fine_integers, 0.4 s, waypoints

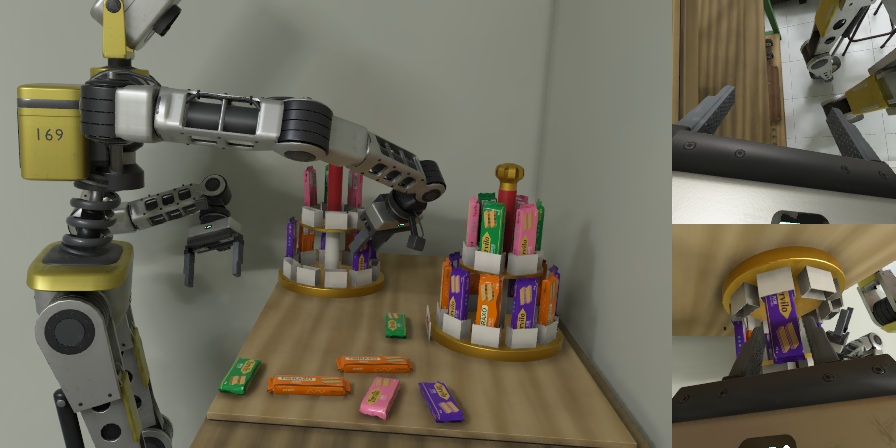R 508 -43 963, -35 61 -71, -86 -51 0, 46. L 212 113 858, -5 -62 -78, -82 47 -32, 110. Base. Camera 180 -1387 1292, 19 96 -20, 98 -19 4
50802,-4252,96310,-22581,12937,9247,4639,21179,11273,85810,12241,-23794,8000,11000,0,0,0

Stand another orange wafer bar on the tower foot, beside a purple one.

51007,-8190,99709,-23353,12295,8632,4639,21177,11272,85813,12241,-23795,8001,11000,1,0,4
